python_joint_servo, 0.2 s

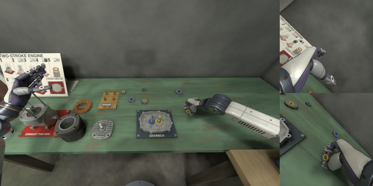R joints 40 71 -56 116 46 -54 42, 512 -312 15, 1 0 -100, 99 15 1, 25, tips 15 26 124, 24 65 125, 7 67 125, -10 40 62, -21 40 56. L joints -13 35 37 120 103 -28 31, 486 399 300, 61 -78 11, -73 -61 -31, 96, tips 15 12 123, 21 -106 124, 4 -106 125, -13 -107 122, -28 -104 102. Torso joints 598. Base. Camera 131 0 553, 71 -1 -70, -1 -100 0
right.servo_j([0.692, 1.235, -0.969, 2.028, 0.810, -0.938, 0.732])
right.gripper.move(0.025)
right.move_thumb(0.015, 0.026, 0.124)
right.move_index(0.024, 0.065, 0.125)
right.move_middle(0.007, 0.067, 0.125)
right.move_ring(-0.010, 0.040, 0.062)
right.move_little(-0.021, 0.040, 0.056)
left.servo_j([-0.222, 0.609, 0.650, 2.099, 1.795, -0.495, 0.535])
left.gripper.move(0.096)
left.move_thumb(0.015, 0.012, 0.123)
left.move_index(0.021, -0.106, 0.124)
left.move_middle(0.004, -0.106, 0.125)
left.move_ring(-0.013, -0.107, 0.122)
left.move_little(-0.028, -0.104, 0.102)
torso.move(0.598)
base.move(0.000, 0.000, 0.000)

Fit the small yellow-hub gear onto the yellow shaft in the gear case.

right.servo_j([0.710, 1.247, -0.956, 2.050, 0.833, -0.963, 0.730])
right.gripper.move(0.010)
right.move_thumb(0.016, 0.041, 0.120)
right.move_index(0.023, 0.060, 0.124)
right.move_middle(0.006, 0.061, 0.123)
right.move_ring(-0.010, 0.040, 0.059)
right.move_little(-0.021, 0.040, 0.055)
left.servo_j([-0.223, 0.609, 0.651, 2.099, 1.796, -0.496, 0.534])
